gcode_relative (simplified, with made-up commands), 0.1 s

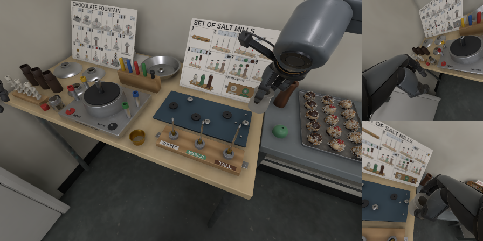R 487 -222 1097, 10 10 -99, 74 -68 1, 41, tips 17 16 124, 26 74 125, 6 74 124, -14 43 56. L 441 452 1105, 1 2 -100, -88 -47 -2, 10, tips 16 -28 123, 25 -65 125, 6 -43 74, -13 -40 67. Base. Head 0 49. Camera 128 0 1393, 66 0 -75, 0 -100 0

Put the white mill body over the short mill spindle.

T1 G91 G1 X1.3 Y23.4 Z-1.4 A-0.2 B0.0 C0.9 S26.4
T2 G91 G1 X0.0 Y0.0 Z0.0 A0.0 B0.0 C0.0 S10.3
